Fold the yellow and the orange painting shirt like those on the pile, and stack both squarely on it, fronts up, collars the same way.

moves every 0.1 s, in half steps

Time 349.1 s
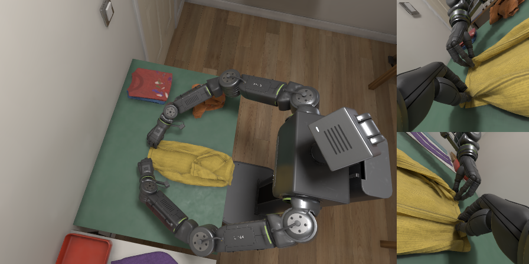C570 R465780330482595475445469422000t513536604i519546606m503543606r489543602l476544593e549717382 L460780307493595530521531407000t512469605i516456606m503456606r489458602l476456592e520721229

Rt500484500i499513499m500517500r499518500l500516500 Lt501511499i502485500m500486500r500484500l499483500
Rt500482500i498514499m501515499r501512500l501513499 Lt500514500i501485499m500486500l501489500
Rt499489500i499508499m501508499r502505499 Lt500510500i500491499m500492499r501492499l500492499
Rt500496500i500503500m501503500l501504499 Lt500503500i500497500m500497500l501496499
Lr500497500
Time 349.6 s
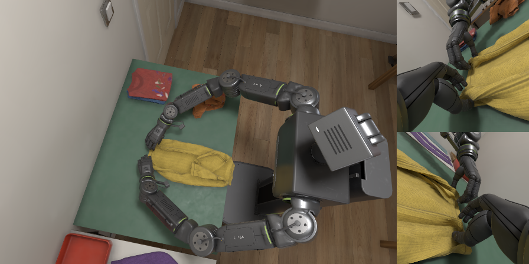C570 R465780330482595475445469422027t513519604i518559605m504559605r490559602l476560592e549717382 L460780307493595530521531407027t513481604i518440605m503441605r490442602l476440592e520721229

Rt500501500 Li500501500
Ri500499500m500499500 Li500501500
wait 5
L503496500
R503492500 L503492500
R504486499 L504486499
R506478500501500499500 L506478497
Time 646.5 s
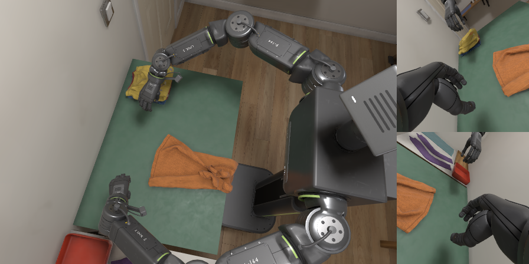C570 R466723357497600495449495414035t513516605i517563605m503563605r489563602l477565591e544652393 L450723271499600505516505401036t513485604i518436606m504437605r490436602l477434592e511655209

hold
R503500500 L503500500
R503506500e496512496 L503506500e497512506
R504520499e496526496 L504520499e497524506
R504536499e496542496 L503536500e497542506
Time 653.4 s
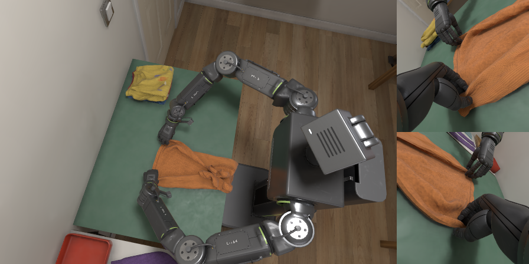C570 R480783339500600499448499414013t513527605i517553605m503552605r489550602l476551591e543695390 L467783290500600500507500400010t512474605i518453606m503451605r490453602l477451592e509700219

R501502499t500505500i500496500m500496500r500495500l501495500 L501502499t500494500i500507499m500505500r500505500l500505500
R501502499t500505500i500496501m500496501r500495500l501495500 L500502497t500494499i500507498m500505500r500505500l500505500
Rt500505499i500496500m500496500r500495500l500495500 Lt500493499i500507498m500505500r500506500l500505500
R501504499t499506500i500494500m500495500r501495500l500495500 L501502499t500498500m500505500r500505500l501505500
Rt499506500i500493500m500494500r501495500l500495500 Lm500505500
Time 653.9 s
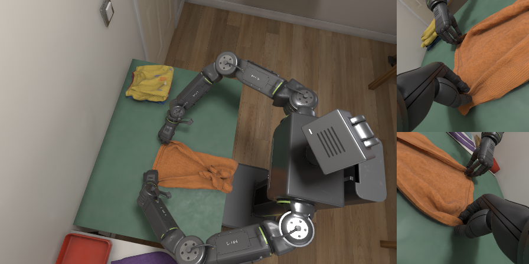C570 R480783338500600499448499414003t513532605i517548606m503547606r489543602l477543592e542695389 L467782290500600500507500400001t513472605i518458605m503457606r490461603l477459592e509701219

Rr500495500 Lm500505500
Rt500506499i500492498m500494499r500496500 Lt501488497i499506498m500502499
R501506501501500499500t500509497i500494498m501497498l500499500 Lt502479493i498510496m501504497
Rt501518494i500490497m501495498 Lt503472489i498514494m501506496
Rt502527489i499486494m501494496
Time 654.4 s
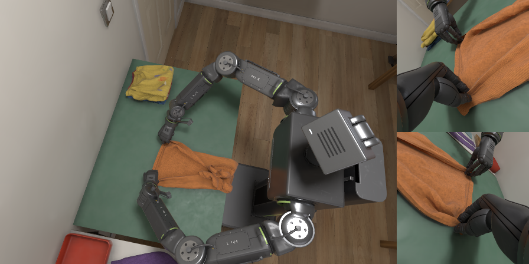C570 R480783338500600500448500414000t513532606i518545606m503545606r490539602l477540592e542695389 L467782290500600500507500400000t512470605i517458605m503459605r490462603l477460592e509701219

Rt502529488i498484494m500493497 Li499515493
hold
hold
Rt503528488m501491496
Ri494489495 Lt503475489
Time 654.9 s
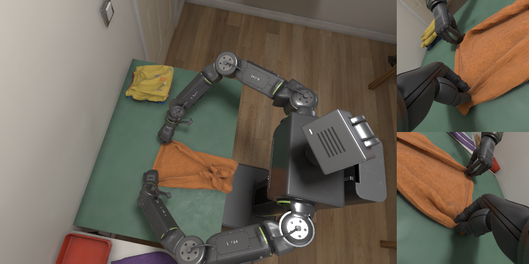C570 R480783338500600500448500414000t512534606i523541605m502545606r490539602l477540592e542695389 L467782290500600500507500400000t512469605i519458606m503459605r490462603l477460592e509701219

hold
Rt504528488
Ri499485493
hold
R503504500 L501500501500502500500
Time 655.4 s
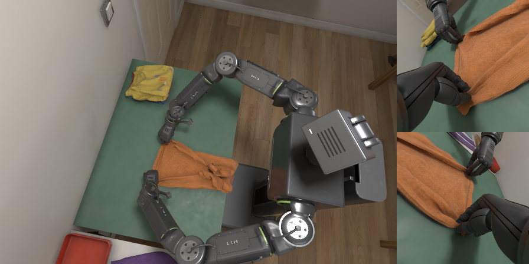C570 R480783338500600500448500414000t509535605i517544606m502546606r490539602l477540592e542695389 L467782290500600500507500400000t512469605i519458606m503459605r490462603l477460592e509701219

R503500500 L503496503
R503494500 L503488506
R501486499 L502480509500502500500
R501480499500498500500 L502472511500504500500
R500474497 L505472514500506500500
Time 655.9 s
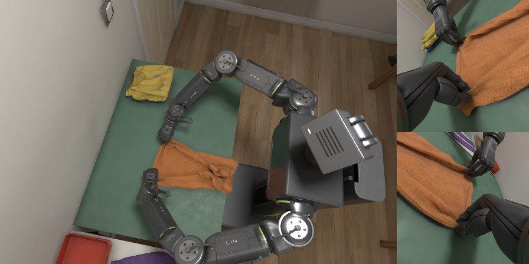C570 R480781338500600500449500414000t509535605i517544606m502546606r490539602l477540592e542694389 L467779291500600500505500400000t512468605i519458606m503459605r490462603l477460592e508699219

R500474497501496501500 L505476517500506500500
R500478494 L505486520500506500500
R499482496500496500500 L503492524
R497484494 L504496529500506500500
R497486494500496500500 L506496533500506500500
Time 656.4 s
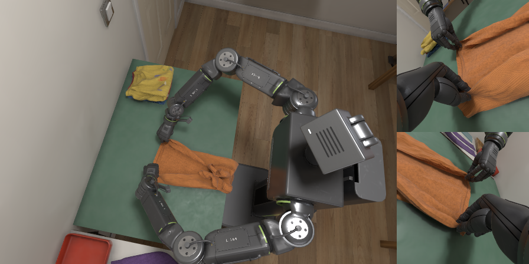C570 R479777338500600500451500413000t509535605i517544606m502546606r490539602l477540592e542691390 L468777296500600500501500400000t512468605i519458606m503459605r490462603l477460592e507698222

R497488494500496500500 L506498533501506501500
R499490493500494500500 L507498531501506501500
R499490493 L506502530
R498492491501496499500 L507504529500506500500
R496494490504496499500 L507510529
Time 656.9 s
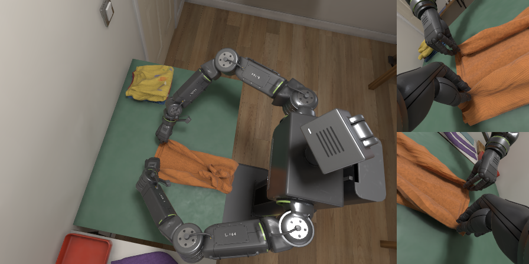C570 R478775336500600500454501411000t509535605i517544606m502546606r490539602l477540592e541690389 L469778303500600500497500400000t512468605i519458606m503459605r490462603l477460592e507699228

R496494490506496497500 L507512526500506500500
R498496491504496499500 L505512520
R499496493 L505508514
R500496497503498500500
L503500503
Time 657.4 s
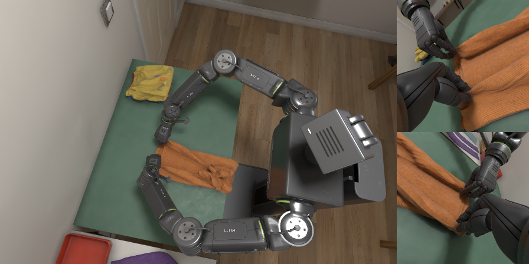C570 R477774335501600503456503410000t509535605i517544606m502546606r490539602l477540592e539689387 L469780307500600500495500400000t512468605i519458606m503459605r490462603l477460592e507701232

hold
hold
L503498503t503477490l499500500
L503498506t502487495i498505498m500499499r499493501l498493501
L504498507t501504499i499491500m500487500r499481502l498482501
L504498507t500513500i499482500m500483500r499481501l499481501
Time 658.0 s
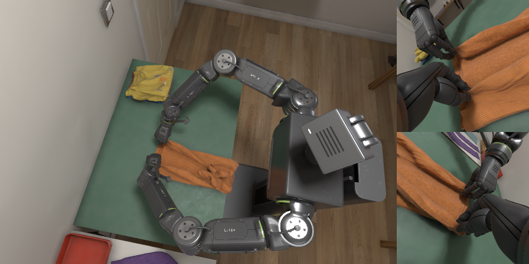C570 R477774335501600504456504410000t509535605i517544606m502546606r490539602l477540592e539689386 L469780307500600500495500400000t512468604i519456606m503455605r489455604l475453593e507701233

L504498507t501516500i499483500m501485500r500488499l502484499
L503498506t500513500i499487499m501490500r501493498
L503498506t500505500i499496499r501495499
L503498506m500498500
L504498504
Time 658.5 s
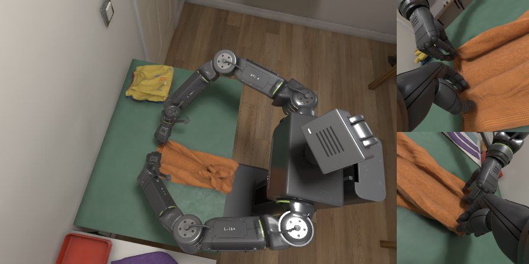C570 R477774335501600504456504410000t509535605i517544606m502546606r490539602l477540592e539689386 L469780309500600500495500400031t513483605i517439605m504439605r489439602l477437592e506701234

hold
L503498500
hold
hold
L503498500e504512502
Le510528493
